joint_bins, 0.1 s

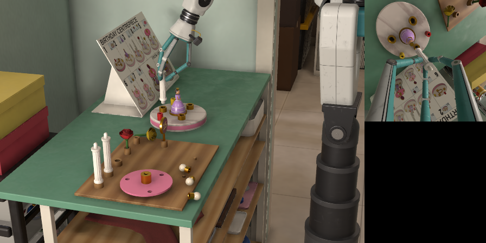R joints 109 49 -111 102 -92 58 -154, 602 -131 150, 37 19 -91, 80 43 42, 15, tips 0 -14 198, 13 8 199, -11 7 199. Torso joints 376. Camera -169 1614 813, 34 -85 -40, -93 -37 -2

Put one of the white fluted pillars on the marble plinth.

127 127 128 128 127 127 128 0 128 128 128 128 128 128 128 128 128 128
